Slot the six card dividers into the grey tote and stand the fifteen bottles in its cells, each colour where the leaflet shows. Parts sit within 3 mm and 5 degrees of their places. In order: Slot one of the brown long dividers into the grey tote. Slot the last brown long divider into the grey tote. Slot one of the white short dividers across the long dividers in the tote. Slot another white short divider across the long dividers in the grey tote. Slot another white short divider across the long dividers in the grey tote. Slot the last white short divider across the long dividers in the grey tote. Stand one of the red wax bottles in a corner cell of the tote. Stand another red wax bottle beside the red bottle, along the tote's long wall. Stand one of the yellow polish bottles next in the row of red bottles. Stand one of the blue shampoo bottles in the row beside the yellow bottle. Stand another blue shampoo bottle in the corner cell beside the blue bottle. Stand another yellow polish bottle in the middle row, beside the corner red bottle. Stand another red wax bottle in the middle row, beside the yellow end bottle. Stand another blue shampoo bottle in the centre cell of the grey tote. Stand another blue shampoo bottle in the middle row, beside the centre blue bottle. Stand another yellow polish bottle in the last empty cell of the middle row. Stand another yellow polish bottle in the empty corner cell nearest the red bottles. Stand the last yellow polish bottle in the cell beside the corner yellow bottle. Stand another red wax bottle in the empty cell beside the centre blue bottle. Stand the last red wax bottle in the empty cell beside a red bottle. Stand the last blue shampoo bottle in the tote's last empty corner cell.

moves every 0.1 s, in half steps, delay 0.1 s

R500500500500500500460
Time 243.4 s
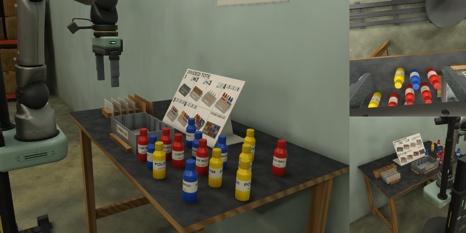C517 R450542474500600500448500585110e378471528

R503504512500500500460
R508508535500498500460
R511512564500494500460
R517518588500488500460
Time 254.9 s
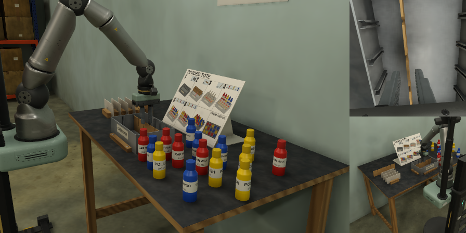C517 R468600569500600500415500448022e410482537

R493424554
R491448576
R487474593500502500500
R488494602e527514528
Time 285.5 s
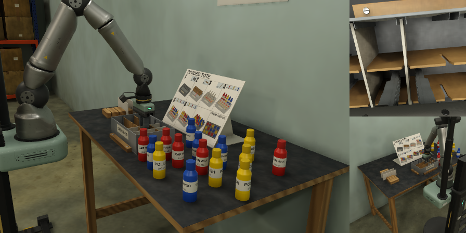C517 R467610559501600501448500585022e410482542

R498474501498500501500
R498448504
R495422515
R490412530500496500500
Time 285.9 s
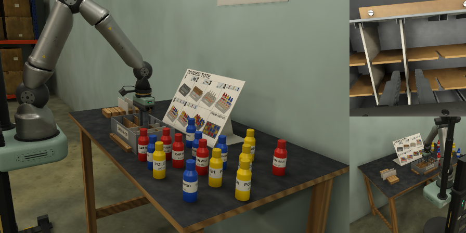C517 R466601560500600500448500585022e406480542

R483420548500488500500
R476442564500480500500
R474470575500474500500
R471490579501468502500
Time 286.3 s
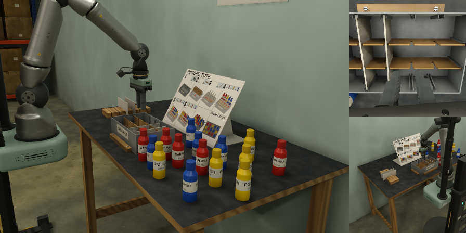C517 R461586574501600500436501577022e393475544

R470500580501464502500
R470502580500464500500
R471504579500464500500
R471504579500464500500
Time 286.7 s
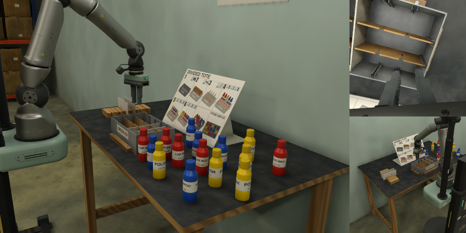C517 R455586590500600500419500559022e393475547

R471502579500464500500
R471502579500464500500
R471504579501464502500
R471504579501464502500
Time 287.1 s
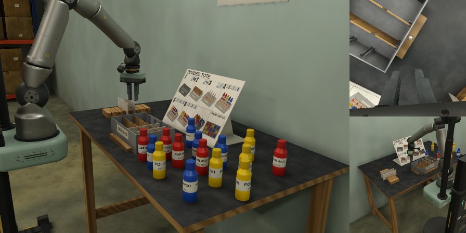C517 R449586607500600500406500534022e396477553

R470504577502464499500
R470502577502464499500
R471502579500464500500
R471504579500464500500
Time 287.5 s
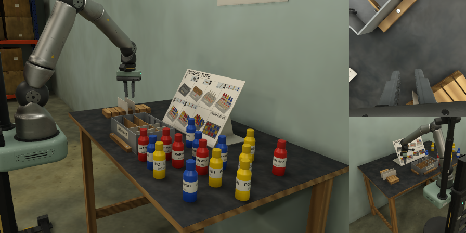C517 R441587627500600500400500503022e401481561

R470504580500464500500
R470502577500464500500
R471502579501464502500
R470504580500464500500
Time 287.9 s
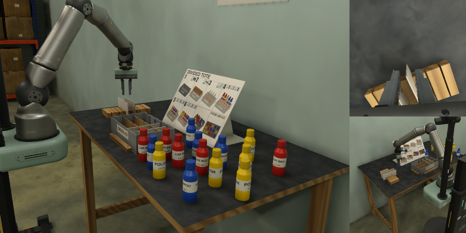C517 R435587643500600499402500479022e404485568

R470508585502466499500
R471516582502470499500
R474528572500478500500
R478536556500488500500
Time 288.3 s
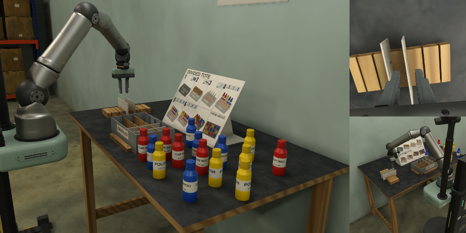C517 R428591663500600499411500454022e408495583

R489534528e513526525
R496526509
hold
R500504500
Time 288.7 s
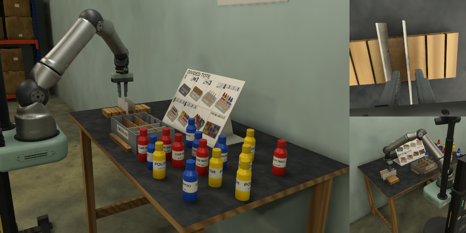C517 R427597667500600500412500452022e410499587

hold
hold
R500516500501498502500
R499536498
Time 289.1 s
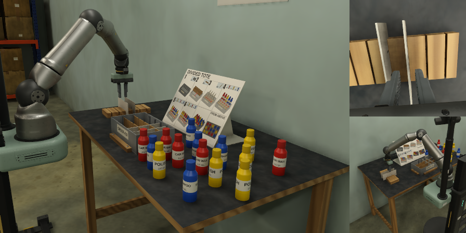C517 R426598666500600500412500452022e411499587

R502546499
R500546500
R498536501
R498520501
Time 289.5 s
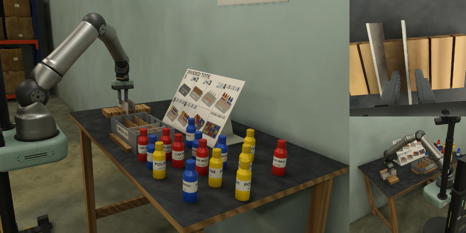C517 R427608666499600500412499452022e413503590

hold
hold
R500500500502500499478
hold
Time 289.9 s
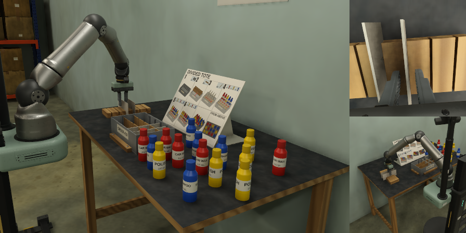C517 R426609666499600500412500452021e413503590

hold
hold
R500496500
R502476499
R502454496500502500500
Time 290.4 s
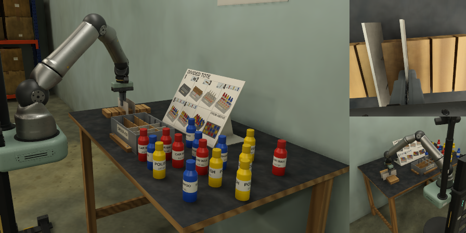C517 R426608666500600501412500452002e413503590

R508438479500506500500
R514434458500510500500
R521442435500518500500
R526454425500528500500
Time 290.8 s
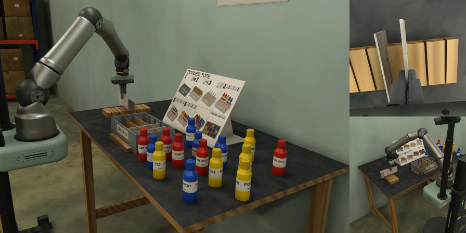C517 R429594660500600501410501457002e409493579

R527466422500534500500
R525476426500536500500
R523480427500536500500
R526482428501538502500
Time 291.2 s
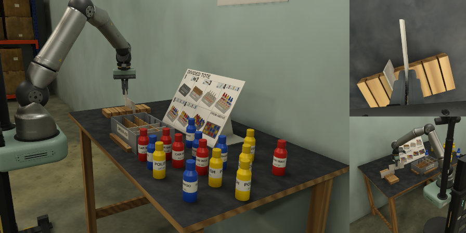C517 R434588645501600502402501479002e405486570

R526484428501538502500
R526488428502536499500
R526488428502536499500
R523488427500538500500
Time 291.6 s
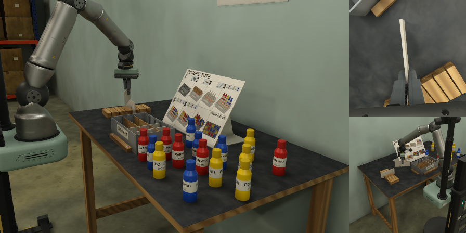C517 R440584626501600503401501511002e397479558

R526488428500538500500
R526488428500538500500
R525490426500536500500
R525490426502536499500
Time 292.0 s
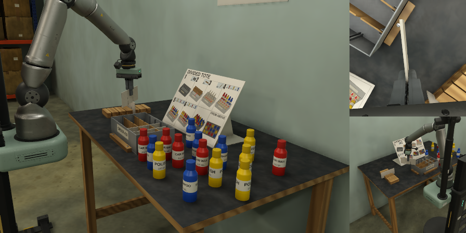C517 R445582612502600503407501536002e393476553

R524490429502538499500
R526492428500538500500
R526494428500536500500
R525496426500536500500
